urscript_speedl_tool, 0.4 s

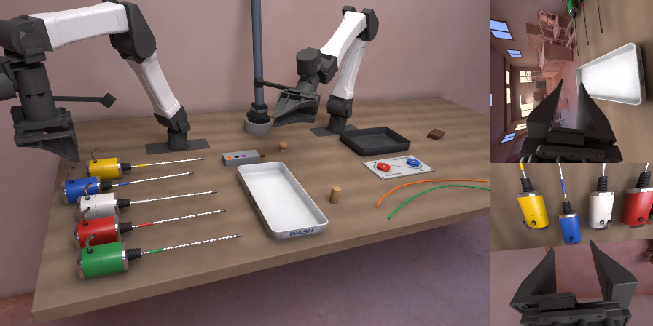R -351 386 657, 2 100 2, 44 0 -90, 64. L 104 344 810, -34 36 -87, 14 93 34, 30. Camera 520, 4 51 86, 100 -7 0

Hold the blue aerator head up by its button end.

speedl(in_tool([-0.046, -0.003, 0.113, -0.02, -0.03, 0.07]), a=5) # right
rq_move(37) # right
speedl(in_tool([0.000, 0.000, 0.000, 0.00, 0.00, 0.00]), a=5) # left
rq_move(152) # left
